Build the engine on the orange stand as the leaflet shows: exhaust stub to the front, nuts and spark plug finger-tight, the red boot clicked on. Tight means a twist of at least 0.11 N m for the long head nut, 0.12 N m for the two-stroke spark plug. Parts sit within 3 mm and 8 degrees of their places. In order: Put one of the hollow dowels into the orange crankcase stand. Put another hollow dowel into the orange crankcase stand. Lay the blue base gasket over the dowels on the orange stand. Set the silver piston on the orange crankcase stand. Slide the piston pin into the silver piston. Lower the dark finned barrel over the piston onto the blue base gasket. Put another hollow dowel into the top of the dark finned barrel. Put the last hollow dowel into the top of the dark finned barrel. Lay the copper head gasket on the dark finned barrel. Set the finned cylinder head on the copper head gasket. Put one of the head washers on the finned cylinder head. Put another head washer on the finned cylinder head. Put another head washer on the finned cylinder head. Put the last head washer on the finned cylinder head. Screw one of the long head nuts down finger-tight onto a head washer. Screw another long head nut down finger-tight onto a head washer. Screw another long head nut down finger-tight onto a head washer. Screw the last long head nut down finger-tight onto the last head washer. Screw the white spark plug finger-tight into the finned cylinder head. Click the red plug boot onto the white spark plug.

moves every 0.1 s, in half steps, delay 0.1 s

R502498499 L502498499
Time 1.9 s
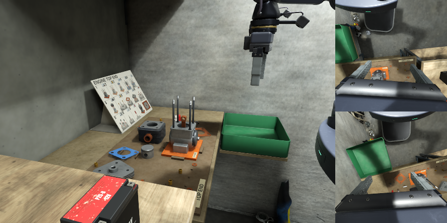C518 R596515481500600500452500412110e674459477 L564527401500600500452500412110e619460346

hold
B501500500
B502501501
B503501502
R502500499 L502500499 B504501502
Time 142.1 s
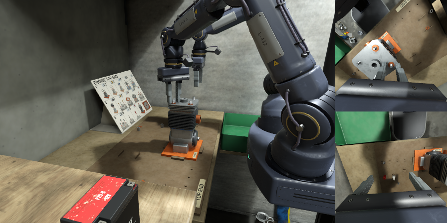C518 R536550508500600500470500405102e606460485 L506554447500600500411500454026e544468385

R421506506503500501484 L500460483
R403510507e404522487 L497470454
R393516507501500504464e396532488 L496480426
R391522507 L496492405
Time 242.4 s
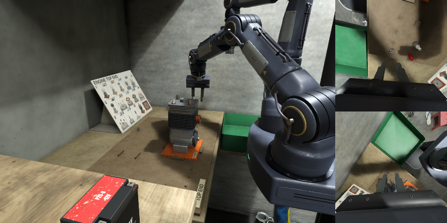C518 R578515527500600500545501410022e617455458 L539575516503596526401500511031e560493430

L499576509504478500500
L498552501
L499530498503498501500
L501512497
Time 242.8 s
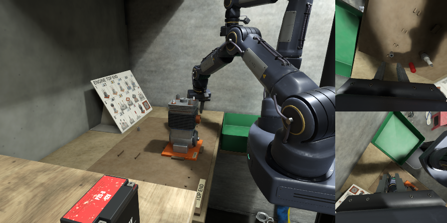C518 R579515527500600500544500410022e617455458 L539591520497596529400500490031e563500436

hold
R501498497
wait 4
R500498496
hold
R502498495
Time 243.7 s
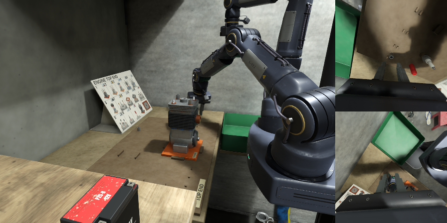C518 R578515527500600500544500410022e617455458 L539593520497596529400500490031e563501436

hold
hold
R501498497
L501504497
L501514497500502500500
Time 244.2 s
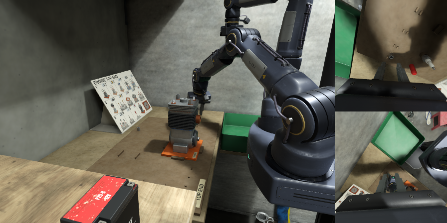C518 R578515527500600500544500410022e617455458 L539593520497596529400500490031e563501436

L501528497
L501540497500502500500e501524513
L504542499500504500500
L504536499
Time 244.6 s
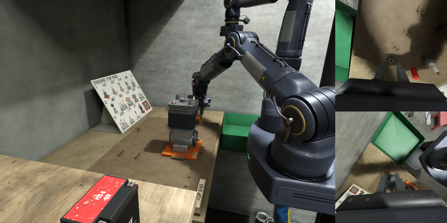C518 R578515527500600501544500410022e617455458 L539599520497596529400500491031e563504438

L501524497
L501516497
L501508497
hold
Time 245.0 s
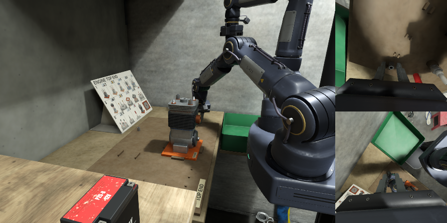C518 R578515527500600500544500410022e617455458 L539605520498596529400500493031e562508439

hold
L501498497500500500469
hold
hold
hold
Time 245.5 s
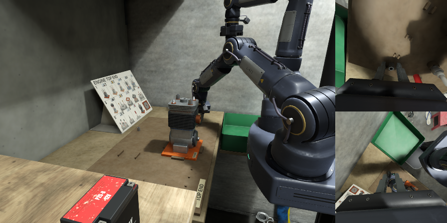C518 R578515527500600500544500410022e617455458 L540606519498596529400501493022e562508439

hold
L487496501
hold
hold
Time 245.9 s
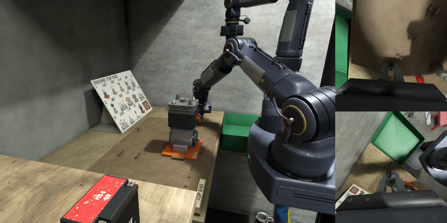C518 R579515527500600500544500410022e617455458 L541606519499596529400501494013e562508439

L487482501
L486466502503496503500
L485440500503488503500
L496428491500480500500
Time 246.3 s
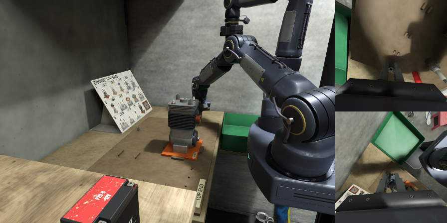C518 R578515527500600500544500410022e617455458 L538600520497595530401500490013e563504438

L494416485500460500500
L489414478500442500500
L484420472498428501500
L479422465498418501500
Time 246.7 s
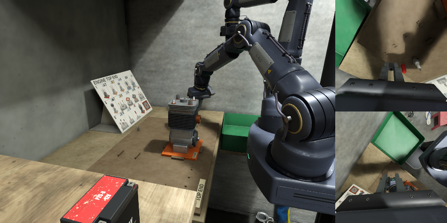C518 R578515527500600500544500410022e617455458 L537584516488595527409500458013e569496435

L479424459500414500500
L477424453500412500500e552486494
L475428448500410500500
L473432444500410500500
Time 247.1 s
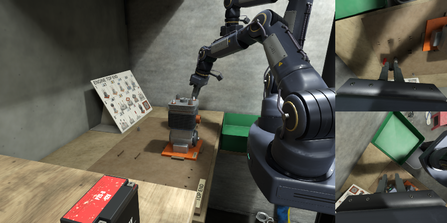C518 R578515527500600500544500410022e617455458 L532568508474596515452501412013e581490433

L472436440498412501500
L473438438498412501500
L473442433500412500500
L472446430500412500500
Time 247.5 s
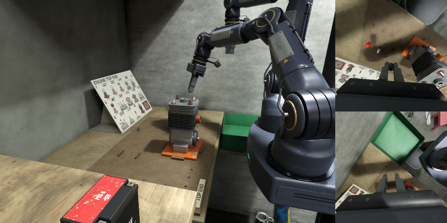C518 R578515527500600500544500410022e617455458 L526554495471596495517500401013e585489432

L472450430500412500500
L472454431500414500500
L471458428499414498500e470502499
L469460424499412498500
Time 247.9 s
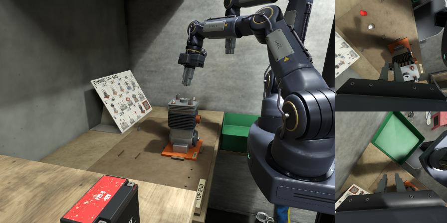C518 R578515527500600500544500410022e617455458 L518542478482596477579500439013e579488431

L472466425498414501500
L472472425498414501500
L471478423500412500500
L469486422500416500500
